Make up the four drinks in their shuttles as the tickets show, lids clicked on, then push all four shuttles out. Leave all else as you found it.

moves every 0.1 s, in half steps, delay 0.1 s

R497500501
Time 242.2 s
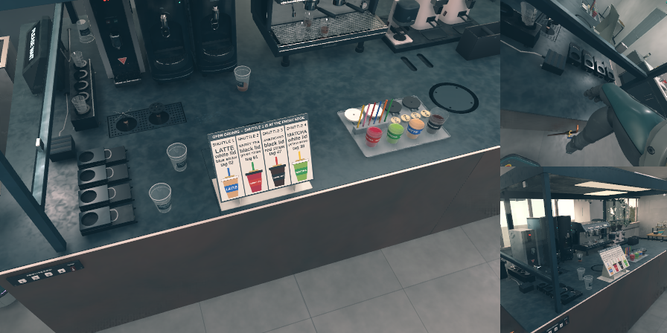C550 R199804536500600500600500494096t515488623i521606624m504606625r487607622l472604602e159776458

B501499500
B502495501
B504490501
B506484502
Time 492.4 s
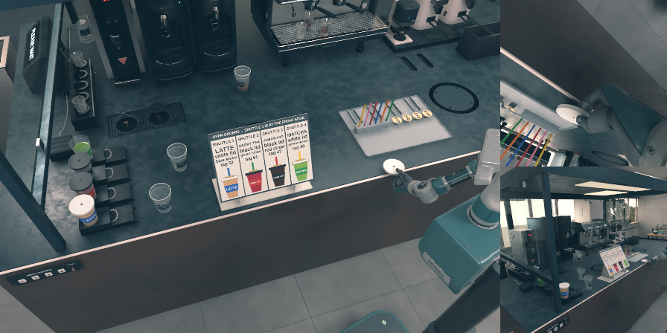C550 R660852535471502596500600498000t515539624i524552626m507553625r490543556l478542551e729770488

R500526494504498508500
R500528494
R499522497501500503500
R498516499502500501500
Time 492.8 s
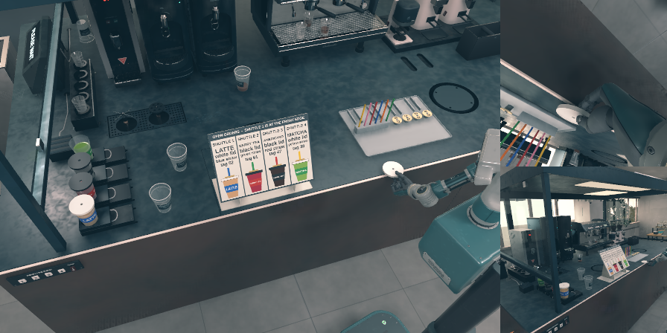C550 R660857534470499595497600500000t515539624i524552626m507553625r490543556l478542551e728773488

R499510502
hold
hold
hold
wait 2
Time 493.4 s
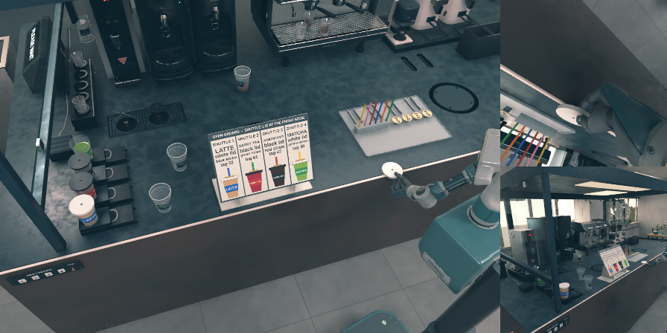C550 R660859535470499595497600500000t515539624i524553626m507553625r490543556l478542551e727775488

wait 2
Rt501507498i499497499m499497499
Rt500499500i500499500m500499500
Ri500501500m500501500
Rt500499500i500502500m500502500
Rt500499500i500503500m500503500
Rt500498500i500503500m500503500
Rt500492500i500510500m500508500r500500503l500499503
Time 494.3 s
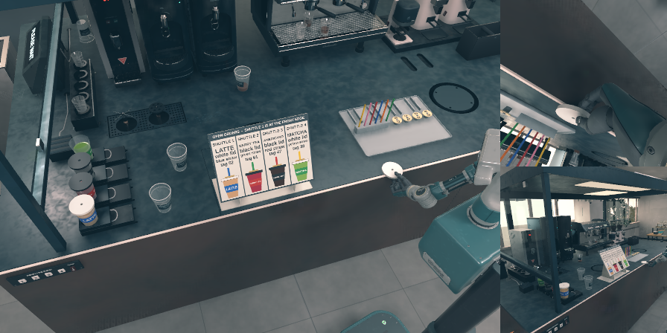C550 R660859535470499595497600500004t515537625i524555626m507556625r490543556l478542551e727774488

Rt500487500i500514500m500513500r500499504
Rt500485500i500516500m500515500r500498507l501498506
Rt500490500m500511500l501499504
Rr500500504l500500503
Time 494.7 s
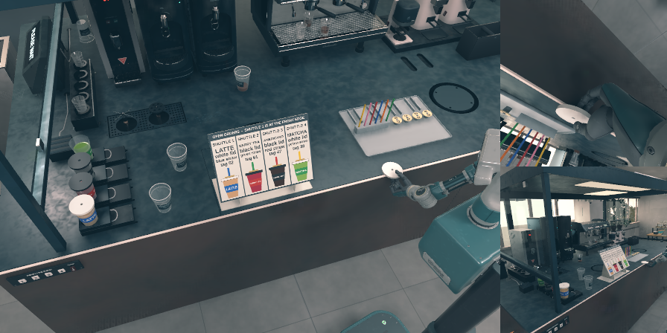C550 R660859535470499595497600500032t515523625i524570626m507570625r490541561l478540555e727774488

Rr500500502l500500502
Rr500500502
hold
Rr500500502l501500501
hold
hold
Rl500500501
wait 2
R505500474t500495500i499505499m499505500
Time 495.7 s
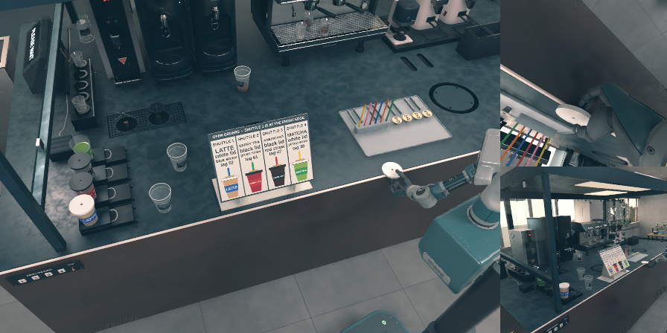C550 R660859535470499595497600500038t515520625i524573626m507573625r490541566l478539559e727774488

R513500450t500490500i499510499m499511500e511500493
R517498438499502504500t500485500i500515500m500515500
R516492442495502507500t500483500i500517500m500517500
R510488459489506513500t500482500i500516500m500518500
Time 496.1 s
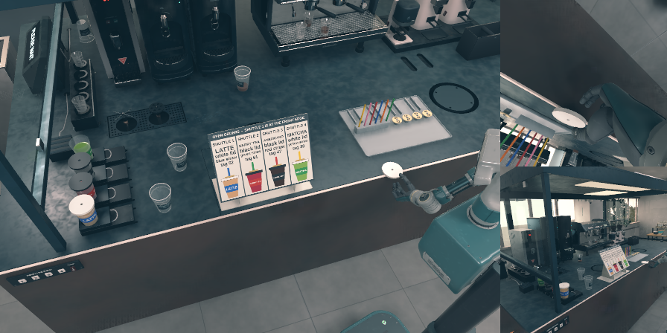C550 R662859526470499595496600500056t515512625i524583625m506583625r490541566l478540560e729775486

R505482480485510518500t500482498i500514500m500518500
R498480495481510523500i500509500
R497478501481510525500i500507499
R497478503481512525500
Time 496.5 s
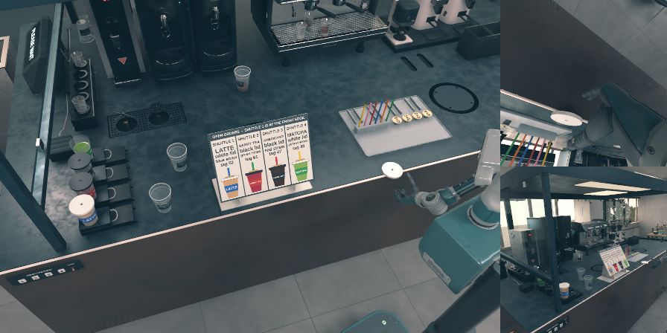C550 R664855521476508597480597487096t515490623i524603625m506605625r490541566l478540560e736770483

R497478501480512527500
R496476501480510527500t500499500
R497478501479510524500
R497478501479512524500
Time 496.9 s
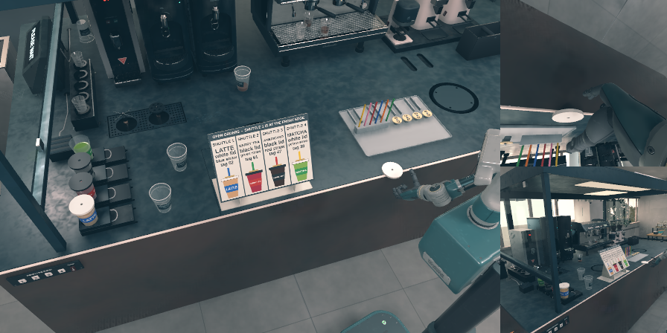C550 R664852522482517597463590477096t515488623i524604625m506606625r490541566l478540560e740766481

R497478501481512525500
R497476503481510525500
R499478502481510525500
R499478502481512525500
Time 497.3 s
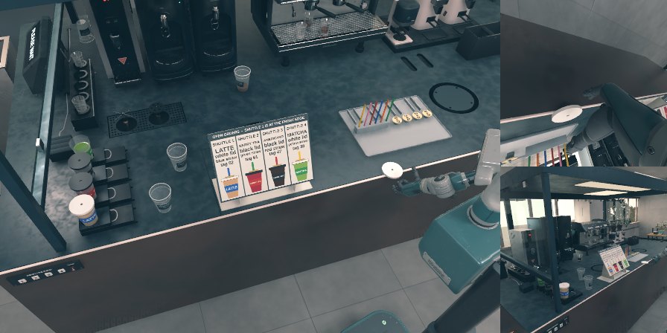C550 R663847523486531594442575467096t515488623i524604625m506606625r490541566l478540560e745761477

R497478501478512526500
R497476503478512526500
R499478504481510525500
R501478504481510525500
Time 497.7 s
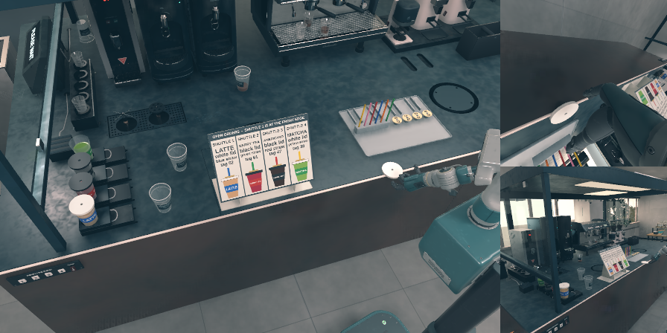C550 R663843524488544589426556462096t515488623i524604625m506606625r490541566l478540560e749757474

R499478502481512525500
R499478502481512525500
R497480503481512525500
R498480506481514523500
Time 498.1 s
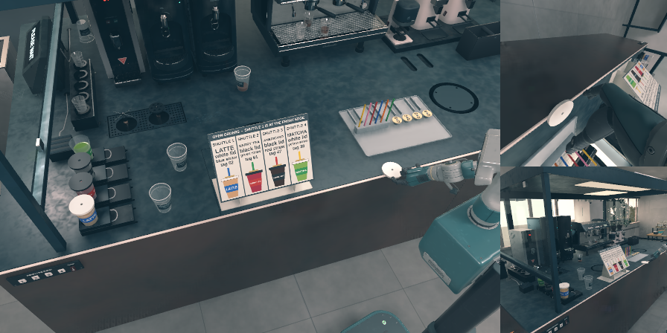C550 R663839524486553584416538462096t515488623i524604625m506606625r490541566l478540560e751755471

R499482504479516523500
R498484506481518523500
R498486506482518521500
R496488505482520521500
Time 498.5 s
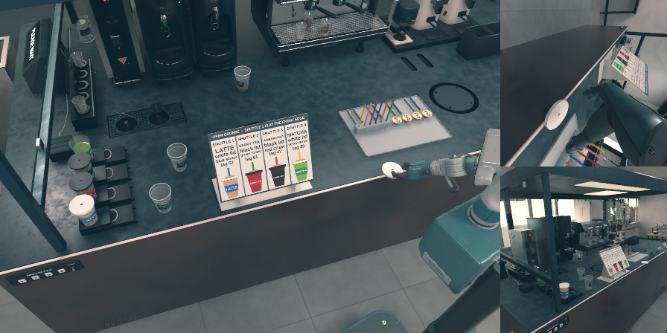C550 R663836526486563576406517469096t515488623i524604625m506606625r490541566l478540560e753754470

R495488507483522519500
R496492505481522517500
R495490507481524517500
R495492509484526516500
